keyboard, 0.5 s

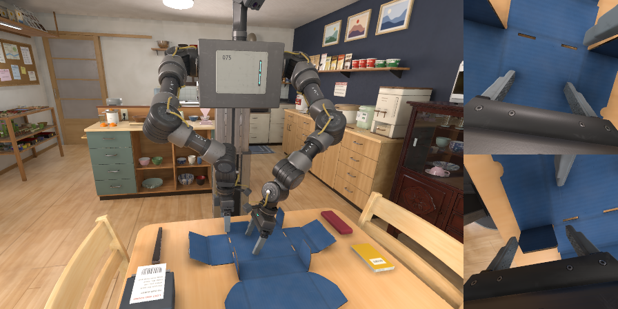R -15 536 793, 0 100 0, 18 0 -98, 90. L 87 562 709, -34 94 -6, -18 0 98, 92. Base. Camera 1290, 1 31 95, 100 -2 0

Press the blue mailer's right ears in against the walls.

R> d10 r44 s53
